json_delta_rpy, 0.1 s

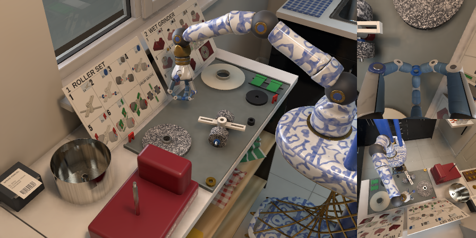R 606 122 937, -23 27 -94, 94 -19 -29, 19, tips 0 -19 132, 14 8 132, -16 8 132. Base. Camera -33 1182 1961, 39 -63 -67, -84 -54 1

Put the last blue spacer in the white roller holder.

{"arm": {"position": {"x": -11.7, "y": -5.5, "z": 3.2}, "rotation": {"roll": 2.6, "pitch": 4.2, "yaw": -3.2}, "grip": 0.03}}
